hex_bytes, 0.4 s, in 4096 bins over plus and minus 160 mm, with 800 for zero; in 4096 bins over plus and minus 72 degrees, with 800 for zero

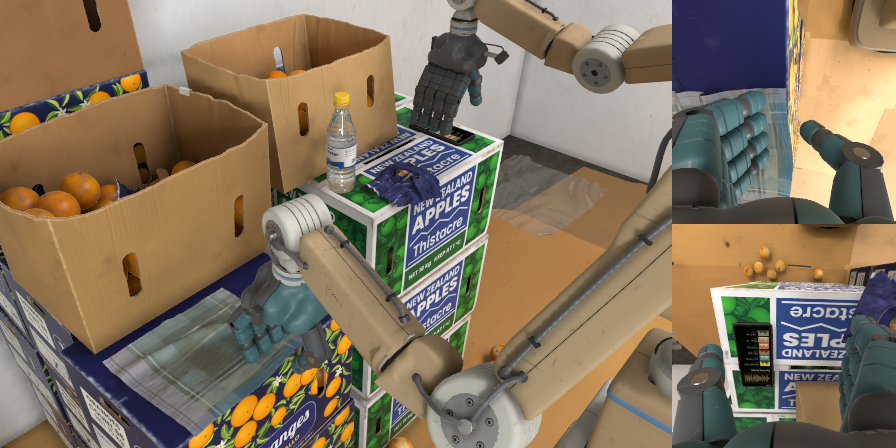R 280 566 1289, 0 100 -1, -70 0 -72, 156, tips 0 -96 181, 43 93 184, 14 93 184, -14 93 184, -43 93 184. L -84 707 658, -12 99 10, 76 16 -63, 42, tips 0 35 180, 43 -33 184, 14 -33 184, -14 -33 184, -43 -33 184. Camera 1569, 0 57 82, 100 0 0

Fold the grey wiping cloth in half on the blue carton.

8008028008008008000008008008008008008008008008008008008008008008007FA8BE8A9A898087FDBBC80080080080080E80280080080080081080280080E7F4
